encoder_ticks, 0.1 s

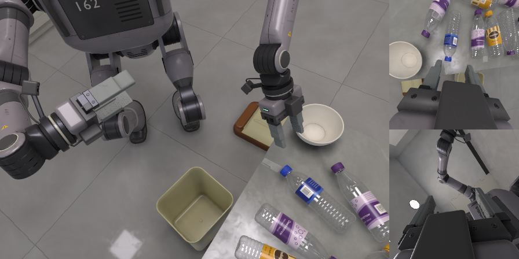R joints 82 1 -48 36 -43 96 -137, 502 45 934, -50 86 -7, -36 -28 -89, 94. L joints -51 137 26 97 87 -42 79, 547 386 698, 43 17 -88, 48 -87 6, 55. Torso joints 129. Camera 883 156 1346, -54 0 -84, 18 98 -11
2982,2059,1507,2453,1560,3136,488,94,1472,3602,2340,3147,3033,1568,2950,55,129

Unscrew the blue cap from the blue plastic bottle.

2979,2061,1506,2456,1559,3134,487,94,1469,3602,2340,3146,3031,1570,2952,55,128
